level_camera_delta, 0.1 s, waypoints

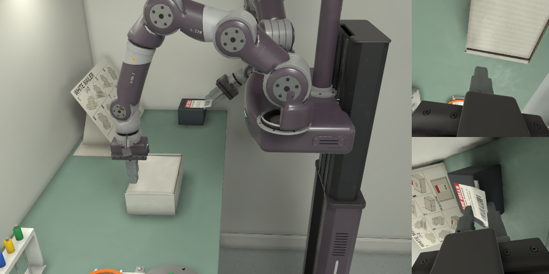R 5 707 1609, -76 65 8, 64 76 -7, 25. L -218 654 954, 0 100 -1, 100 0 -6, 0. Base. Camera 1650, -1 48 88, 100 2 0

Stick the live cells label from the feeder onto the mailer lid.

R500500500500499500475 L500500500500500500501 B501500500
